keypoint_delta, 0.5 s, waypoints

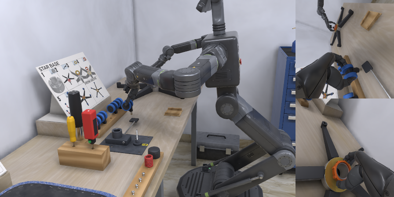R 29 519 1946, 0 100 1, -99 0 -14, 67, tips 16 7 124, 24 90 125, 7 87 125, -10 42 56, -22 42 51. L -117 461 1335, -44 89 11, -24 0 -97, 41, tips 15 -19 124, 24 -74 125, 6 -74 125, -10 -43 56, -22 -42 51. Base. Camera 591, -1 32 95, 100 4 0

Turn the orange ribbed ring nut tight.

R500501501467500437533500560t501520498i499489500m500490499r500501499l500500500 L500500500504500515497500486t503462487i498520495m499519493r500500500l501501500
